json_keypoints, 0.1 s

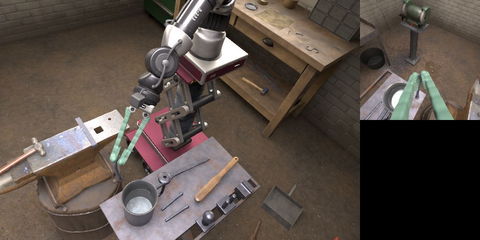R 385 -643 669, 29 -64 -71, -74 -62 25, 2. Camera 688 -790 1231, -43 49 -76, 61 78 15
{"arm": {"points": [349.7, -566.6, 754.7, 393.0, -636.3, 666.5, 376.6, -650.1, 672.1]}}

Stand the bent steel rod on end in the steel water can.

{"arm": {"points": [355.6, -566.7, 762.0, 403.1, -633.7, 674.0, 388.0, -646.3, 677.7]}}
